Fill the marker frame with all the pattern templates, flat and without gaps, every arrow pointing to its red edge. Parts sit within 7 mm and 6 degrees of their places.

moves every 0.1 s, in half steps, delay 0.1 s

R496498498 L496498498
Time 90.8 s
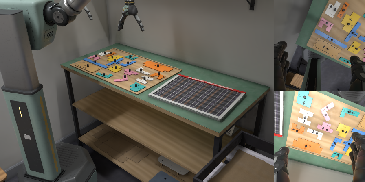C529 R485636699500600501406500535126t500425645i523574647m500574647r477574647e462545628 L393634779500600500594500466126t500576645i523426647m500426647r477426647e322551754

Li500498499r500498499
Li500490495r500490495
Li500486493r500486493
Li500480489r500480489
Li500485491r500485491
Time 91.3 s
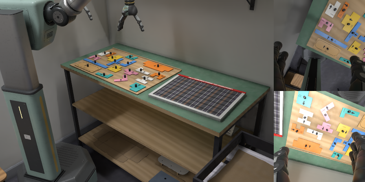C529 R485636699500600501406500535126t500425645i523574647m500574647r477574647e462545629 L393634779500600499594500466126t500576645i523416642m500426647r477416642e322551754

Li500487491r500487491
Li500491492r500491492
hold
Li500496497r500496497
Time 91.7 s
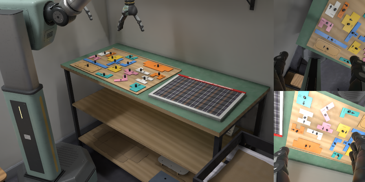C529 R485636699500600501406500535126t500425645i523574647m500574647r477574647e462545629 L393634779500600499594500466126t500576645i523400631m500426647r477400631e322551754

Lt500496500m500504500
L497496497t500493500m500508500
Lt500490500m500510500e506494492
L496496498t500489500m500510500
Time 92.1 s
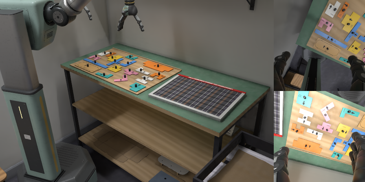C529 R485636699500600501406500535126t500425645i523574647m500574647r477574647e462545629 L393634779500600499594500466121t500571645i523397629m500432647r477397629e322551754

Lt500490500m500510500
Lt500492500m500511500
Lt500494500m500511500
Lt500494500m500511500
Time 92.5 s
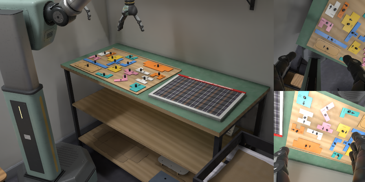C529 R485636699500600501406500535126t500425645i523574647m500574647r477574647e462545629 L393634779500600500594500466098t500560646i523397629m500445647r477397629e322550753

Lt500494499m500511500
L494498497t500493499m500511500
Lt500492499m500512500
L494498497t500492500m500512500
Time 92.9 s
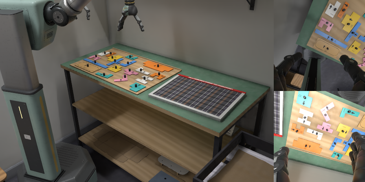C529 R485636699500600501406500535126t500425645i523574647m500574647r477574647e462545629 L393634779500600500594500466078t500553645i523398629m500457647r477397629e322550753

Lt500491500m500512500
Lt500491500m500512500
Lt500491500m500512500
Lt500491500m500506500
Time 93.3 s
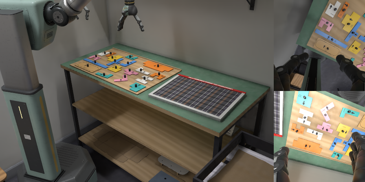C529 R485636699500600501406500535126t500425645i523574647m500574647r477574647e462545629 L393634779500600500594500466055t500544645i523397629m500471647r477397629e322550753

Lt500490500m500506500
Lt500489500m500504500
Lt500488500 B500500499
Lt500488500 B500497495
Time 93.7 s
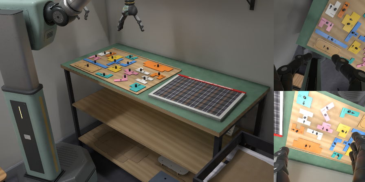C529 R485636699500600501406500535126t500425645i523574647m500574647r477574647e462545629 L393634779500600500594500466038t500534645i523397629m500478647r477397629e322550753

Lt500496499m500508498 B501493487
Lt500499500m500501500 B502489478
Lt500498500m500499500 B502485470
Lt500496499m500502499 B503481462
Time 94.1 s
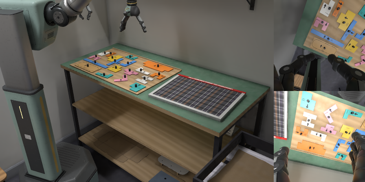C529 R490635691500600500408500540126t500425645i523574647m500574647r477574647e464545623 L402634775500600499592500461027t500527645i523397629m500482646r477397629e328550753

Lt500489497i500503502m500514495r500503502 B503478455
Lt500498500i500500499m500498500r500500499 B503475448
Lt500499501 B503471442
B504468437
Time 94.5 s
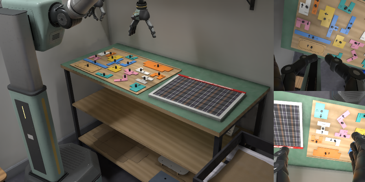C529 R504636665500600500415500553126t500425645i523574647m500574647r477574647e468545603 L429634761500600499586500448017t500521644i523402633m500486645r477402633e351550750

Li500496496r500496496 B504466431
B503464426
R497498497 B503462423
B504461422
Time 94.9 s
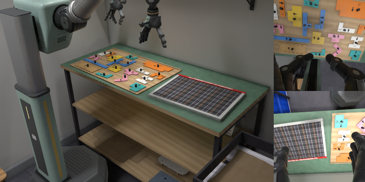C529 R518636624500600500428500570126t500425645i523574647m500574647r477574647e469545572 L465634734500600499572500431025t500522645i523402633m500480646r477402633e385550740

Li500496496r500496496 B504460420
B504460419
B504460419
B504461420
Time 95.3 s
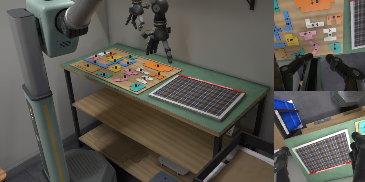C529 R522636574500600501448500585126t500425645i523574647m500574647r477574647e462545536 L498634693499600500553500415025t500522645i523402633m500480646r477402633e422550720

Li500496496r500496496 B503461421
B503463425
B504464428
B504466431
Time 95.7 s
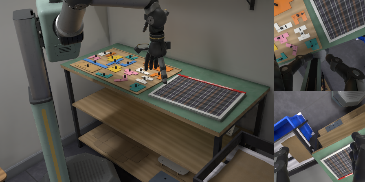C529 R514636526500600501469500595126t500425645i523574647m500574647r477574647e447545504 L519634648499600500532500405025t500522645i523402633m500480646r477402633e451550692

L497498503i500496496r500496496 B503469437
B503471441
B503474448
B503478455
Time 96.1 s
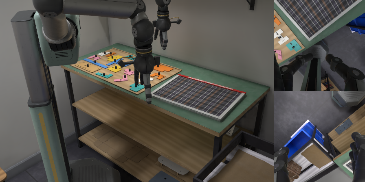C529 R500636491501600500488500599126t500425645i523574647m500574647r477574647e429545480 L528634610499600500513500401025t500522645i523403634m500480646r477403634e470550664

Li500496496r500496496 B502482464
B502486471
B502490479
B501494487
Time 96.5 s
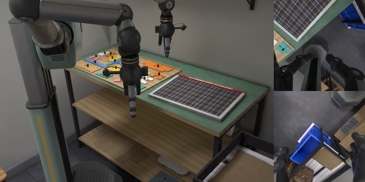C529 R489636472501600500498500600126t500425645i523574647m500574647r477574647e416545468 L529633587500600500503500400025t500522645i523403634m500480646r477403634e479550646

Li500496497r500496497
hold
hold
Li500496496r500496496
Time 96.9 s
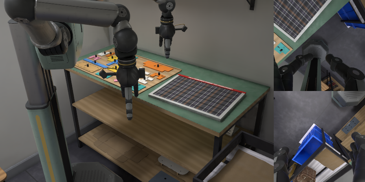C529 R488636470501600500499500600126t500425645i523574647m500574647r477574647e414545466 L530633585499600500502500400025t500522645i523401633m500480646r477401633e480550642

hold
Li500496497r500496497
hold
hold
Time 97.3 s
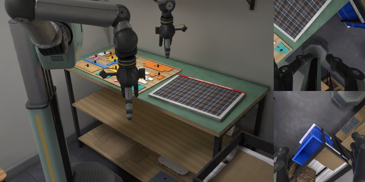C529 R488636470501600500499500600126t500425645i523574647m500574647r477574647e414545466 L530634585499600500502500400025t500522645i523400631m500480646r477400631e480550642

L496500507i500499499r500499499
L490504515500496500500e498496510
L481512529500492500500e498490527
L469522552500484500500e503496558
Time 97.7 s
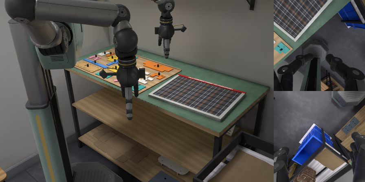C529 R488636470501600500499500600126t500425645i523574647m500574647r477574647e414545466 L528635587499600500504500400025t500522645i523398629m500480646r477398629e480549643

L457534574499478499500e508506589
L445544593497472500500
L437550605499468501500
R497498503 L435554609501468501500
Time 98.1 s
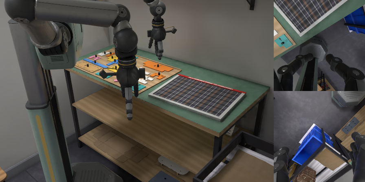C529 R488636470501600500499500600126t500425645i523574647m500574647r477574647e414545466 L519643603500600499522499402025t500522645i523398629m500480646r477398629e481550663

L435552606500468500500
L434552607500466500500e475530607
L437552607501466501500e468530600
L437552607500468503500e462536597
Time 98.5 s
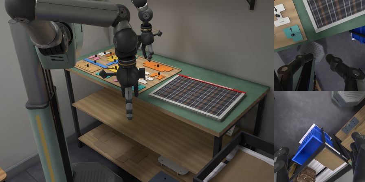C529 R488636470501600500499500600126t500425645i523574647m500574647r477574647e414545466 L505655627501600500546499411025t500522645i523398629m500480646r477398629e477556688

L437552607499468501500e452540598
L437552607500466500500e445554599
L437552610501466501500
L437554610501468501500
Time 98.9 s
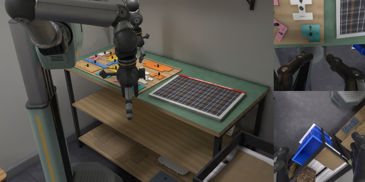C529 R488636470501600500499500600126t500425645i523574647m500574647r477574647e414545466 L492667651500600499567499425025t500522645i523398629m500480646r477398629e466566711

L438552606500468500500
L438552606501466499500
L440552605501468499500
L447546592500472500500
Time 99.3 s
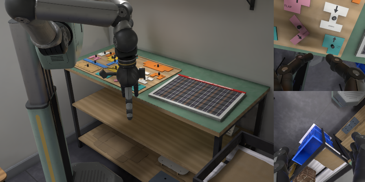C529 R488636470501600500499500600126t500425645i523574647m500574647r477574647e414545466 L478679675500600499583499444025t500522645i523398629m500480646r477398629e445580731

L454538577501476501500
L469528554503482500500
L481518535503488500500
L490506515
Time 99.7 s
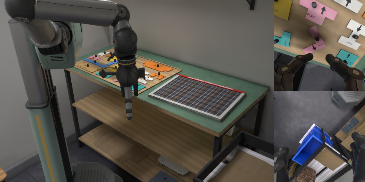C529 R487636471501600500499500600126t500425645i523574647m500574647r477574647e414545466 L470687690500600500591500459025t500522645i523398629m500480646r477398629e423593740

L496500504
hold
hold
hold
hold
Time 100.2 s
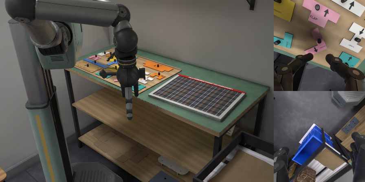C529 R488636471501600500499500600126t500425645i523574647m500574647r477574647e414545466 L469688691500600500591500460025t500522645i523398629m500480646r477398629e421595740

L499498499
hold
hold
hold
L499518501
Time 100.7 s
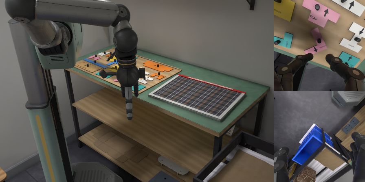C529 R488636471501600500499500600126t500425645i523574647m500574647r477574647e414545466 L469687691500600500591500460025t500522645i523398629m500480646r477398629e421595740

Re501500499 L500538503e507512499
L498554504
L497560506
L501550504
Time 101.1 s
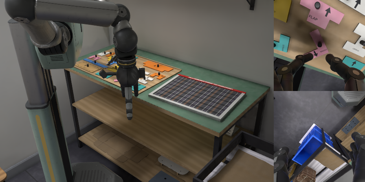C529 R488636471501600500499500600126t500425645i523574647m500574647r477574647e414545466 L469697692499600500591501459025t500522645i523398629m500480646r477398629e423596740

L500538503
L497520503
hold
L497498500
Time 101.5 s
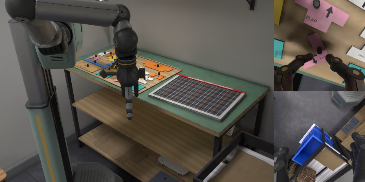C529 R488636471501600500499500600126t500425645i523574647m500574647r477574647e414545466 L469704692500600500591500459025t500522645i523398629m500480646r477398629e425598739

hold
L499500499
L500510500
L499518501e501512499
L497524500
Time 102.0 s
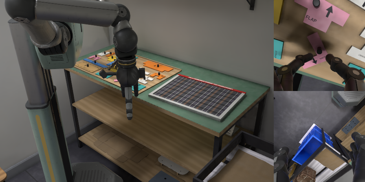C529 R488636471501600500499500600126t500425645i523574647m500574647r477574647e414545466 L470705692500600500591500459025t500522645i523398629m500480646r477398629e426598739

L497526500
L500520500
L497512500
hold
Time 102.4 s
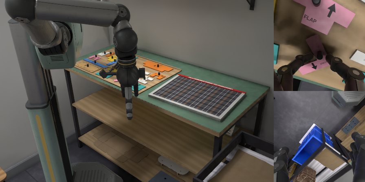C529 R488636471501600500499500600126t500425645i523574647m500574647r477574647e414545466 L469710692500600500591500459025t500522645i523398629m500480646r477398629e427600739

L497500500
Lt500498500m500501501
Lt500494500m500504501
Lm500505500
Lt500494500m500506500
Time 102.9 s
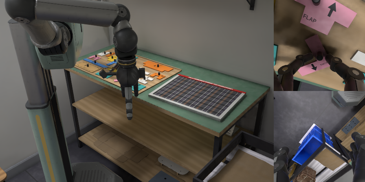C529 R488636471501600500499500600126t500425645i523574647m500574647r477574647e414545466 L469711692500600500591500459023t500521645i523398629m500480647r477398629e427600739

Lt500494500m500506500
Lt500495500m500506500
Lt500494500m500506500
Lt500495498m500508497
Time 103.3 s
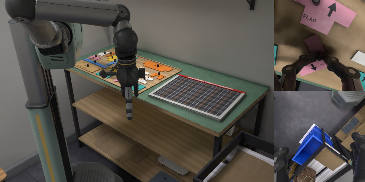C529 R488636471501600500499500600126t500425645i523574647m500574647r477574647e414545466 L469711692500600500591500459011t500515646i523398629m500486648r477398629e427600739

Lt500487493i500505504m500521489r500505504
Lt500479489i500506505m500532481r500506505
L499498501t500478488i500506505m500533480r500506505
L499492501t500477488i500506505m500533480r500506505
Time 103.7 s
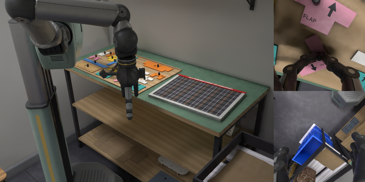C529 R488636471501600500499500600126t500425645i523574647m500574647r477574647e414545466 L469711692500600500591500459008t500513645i523402633m500488647r477402633e427600739

L500482500i500506505r500506505
L499468499t500478489i500507505r500507505
L499458499i500507504r500507504
L497458500
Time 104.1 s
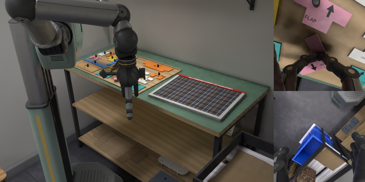C529 R488636471501600500499500600126t500425645i523574647m500574647r477574647e414545466 L469706692500600500591500459007t500513644i523409639m500488647r477409639e426600739

L499462501i500505503r500505503
L499478501i500507504r500507504
L500492500
hold
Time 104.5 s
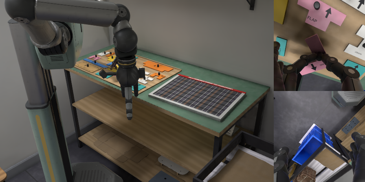C529 R488636471501600500499500600126t500425645i523574647m500574647r477574647e414545466 L469700692500600500591500459007t500513644i523416643m500488647r477416643e423599740

hold
L507492490500488500500
L519486476500472500500i500502501m500534480r500502501
L536490460499450501500
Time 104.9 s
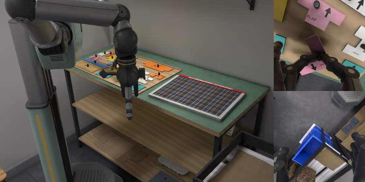C529 R488636471501600500499500600126t500425645i523574647m500574647r477574647e414545466 L471698691500600500594500466007t500513644i523419644m500488647r477419644e424598740

L554496446500432503500
L561500439500424503500
L562500435499422501500
L560498435499420501500e589496454
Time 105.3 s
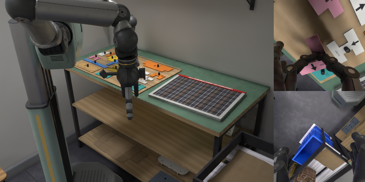C529 R488636471500600500499500600126t500425645i523574647m500574647r477574647e414545466 L483698679499600500599501516007t500513644i523420645m500488647r477420645e442597734

L559498438499420501500e585494450
L561498436499418501500
L561498436499420501500
L562498438499422501500
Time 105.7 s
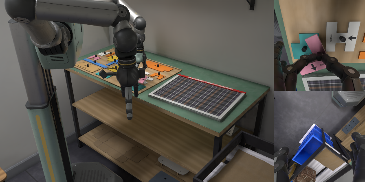C529 R488636470501600500499500600126t500425645i523574647m500574647r477574647e414545466 L497698664498600498571502570007t500513644i523421645m500488647r477421645e460597723

L561498439499420499500
L559500438499420499500
L559498438497420500500e552510439
L557498441497426500500e547510439
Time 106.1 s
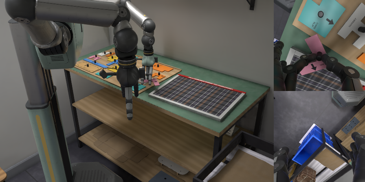C529 R488636470501600500499500600126t500425645i523574647m500574647r477574647e414545466 L511698650500600497519503598007t500513644i523421645m500488647r477421645e473600711

L552498447499434499500e540512443
L541500459499444499500e529510455
L532498470499456499500
L522496479499472499500
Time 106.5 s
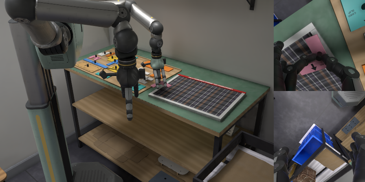C529 R488636470500600500499500600126t500425645i523574647m500574647r477574647e414545466 L522698639501600496472504596007t500513644i523421645m500488647r477421645e481602700

L512498489499484499500
L503504497500492497500
L500508500
L499506501
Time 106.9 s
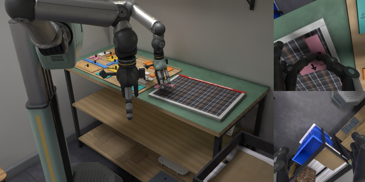C529 R488636470501600500499500600126t500425645i523574647m500574647r477574647e414545466 L524699637503600497461504592007t500513644i523421645m500488647r477421645e483603696

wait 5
L497498503
hold
hold
L491498503499500501500
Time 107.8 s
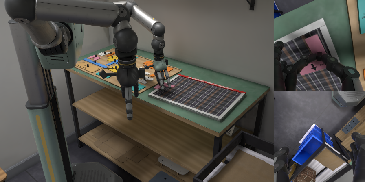C529 R488636470501600500499500600126t500425645i523574647m500574647r477574647e414545466 L524699637503600497462504592007t500513644i523421645m500488647r477421645e483604696

L487502501
L490520501
L496536501
L499536501
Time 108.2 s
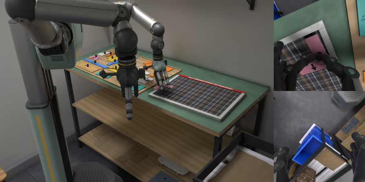C529 R488636470501600500499500600126t500425645i523574647m500574647r477574647e414545466 L523701637502600496462505592007t500513644i523421645m500488647r477421645e483605697

L499522501
L497510503
hold
L499498501
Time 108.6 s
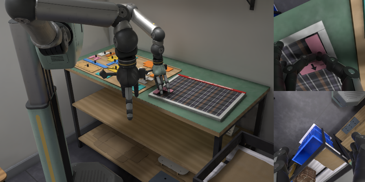C529 R488636470501600500499500600126t500425645i523574647m500574647r477574647e414545466 L523707637502600496462504592007t500513644i523421645m500488647r477421645e483608696

hold
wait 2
L499500501
L497502500
L496504501
